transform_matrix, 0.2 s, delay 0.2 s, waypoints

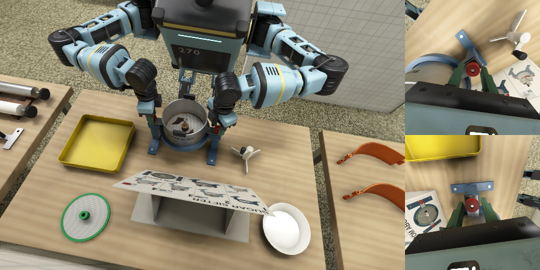R 462 -123 154, -1 0 -100, -99 -15 1, 39. L 462 128 154, 1 -1 -100, 76 65 0, 38. Base. Camera 897 104 803, -52 -4 -85, -17 98 6
right matrix: 0.152 -0.988 -0.006 0.462 -0.988 -0.152 -0.003 -0.123 0.002 0.007 -1.000 0.154; gripper: 0.039
left matrix: -0.650 0.760 0.005 0.462 0.760 0.650 -0.011 0.128 -0.011 -0.003 -1.000 0.154; gripper: 0.038
base: 0.000 0.000 0.000

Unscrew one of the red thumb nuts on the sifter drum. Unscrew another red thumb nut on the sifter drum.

right matrix: 0.028 -1.000 -0.010 0.462 -1.000 -0.028 -0.004 -0.123 0.004 0.010 -1.000 0.154; gripper: 0.020
left matrix: -0.551 0.834 0.009 0.462 0.834 0.551 -0.007 0.128 -0.010 0.003 -1.000 0.153; gripper: 0.020
